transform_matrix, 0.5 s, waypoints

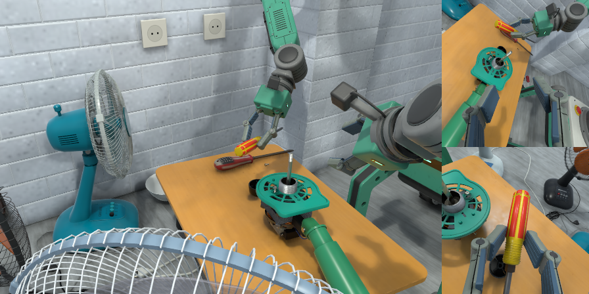R 519 -219 401, 67 34 -66, 49 -87 5, 27. L 529 56 518, -21 -81 -54, -64 -31 71, 50. Base. Camera 936 429 788, -40 -79 -46, -89 46 0
right matrix: 0.558 0.493 0.668 0.519 0.359 -0.868 0.342 -0.219 0.749 0.049 -0.661 0.401; gripper: 0.027
left matrix: 0.743 -0.635 -0.210 0.529 -0.492 -0.307 -0.815 0.056 0.453 0.709 -0.540 0.518; gripper: 0.050
base: 0.000 0.000 0.000

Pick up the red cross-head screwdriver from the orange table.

right matrix: 0.183 0.742 0.644 0.464 0.488 -0.638 0.596 -0.120 0.854 0.205 -0.479 0.487; gripper: 0.000
left matrix: 0.699 -0.611 -0.370 0.489 -0.552 -0.133 -0.823 0.027 0.454 0.780 -0.430 0.565
